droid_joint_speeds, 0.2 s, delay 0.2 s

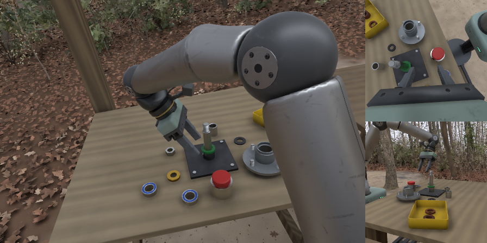R joints -13 26 21 89 -29 90 -37, 491 144 139, -11 -49 -87, -97 24 -1, 59. Torso joints 403. Base. Camera -8 187 539, 84 -3 -54, -12 -98 -13

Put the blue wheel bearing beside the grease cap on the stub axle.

[-0.17, 0.07, 0.04, 0.44, 0.02, -0.38, 0.41, 0.46, 0.000, 0.000, 0.000, 0.00]
